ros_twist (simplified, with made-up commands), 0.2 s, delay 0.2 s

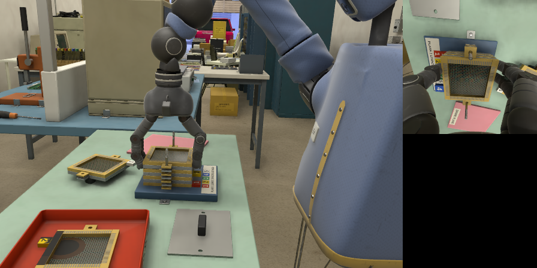R 525 39 76, 1 0 -100, 100 -3 1, 107, tips 0 -67 177, 15 62 178, -15 62 178. Base. Camera 455 829 379, -1 -96 -29, -100 0 3

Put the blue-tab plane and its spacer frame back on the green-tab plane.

twist: {linear: {x: 0.000, y: 0.000, z: 0.000}, angular: {x: 0.00, y: 0.00, z: 0.00}}
gripper: {position: 0.110}
thumb: {thumb_x: 0.000, thumb_y: -0.077, thumb_z: -0.005}
index: {index_x: 0.000, index_y: 0.061, index_z: -0.004}
middle: {middle_x: 0.000, middle_y: 0.060, middle_z: 0.000}
cmd_vel: {linear: {x: 0.000, y: 0.000}, angular: {z: 0.00}}
